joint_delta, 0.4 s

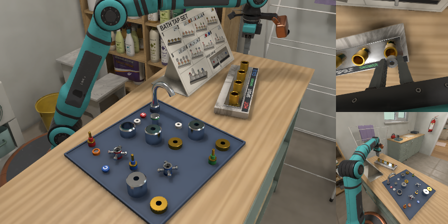R joints -9 22 69 0 89 27, 872 123 128, -1 0 -100, 32 95 0, 22. Base. Camera 567 -1077 652, -2 82 -58, 100 2 -1

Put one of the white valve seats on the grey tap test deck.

R499501501501497501478
